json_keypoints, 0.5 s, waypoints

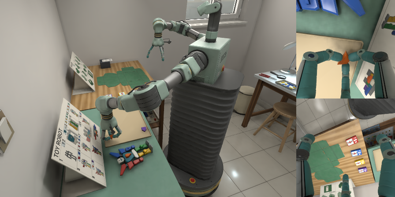R 441 -101 310, 0 0 -100, 0 100 0, 142, tips 0 -82 147, 71 41 147, -71 41 147. L 341 588 41, 0 0 -100, 1 100 0, 16, tips 0 15 132, 14 -8 132, -14 -8 132. Base. Camera -230 1049 748, 47 -70 -54, -83 -55 -1
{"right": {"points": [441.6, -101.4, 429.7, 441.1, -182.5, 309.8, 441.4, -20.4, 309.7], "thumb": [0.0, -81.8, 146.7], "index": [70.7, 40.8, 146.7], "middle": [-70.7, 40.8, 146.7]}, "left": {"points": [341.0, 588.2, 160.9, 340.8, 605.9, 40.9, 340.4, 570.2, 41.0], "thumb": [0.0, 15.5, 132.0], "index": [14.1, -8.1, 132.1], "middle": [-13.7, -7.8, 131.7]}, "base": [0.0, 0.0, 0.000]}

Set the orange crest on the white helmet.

{"right": {"points": [441.6, -101.2, 429.7, 441.1, -182.5, 309.9, 441.4, -20.4, 309.6]}, "left": {"points": [303.0, 611.4, 182.7, 309.9, 619.9, 62.7, 295.7, 604.1, 62.7], "thumb": [0.0, 13.2, 130.6], "index": [10.3, -6.1, 130.1], "middle": [-9.8, -5.9, 129.7]}}
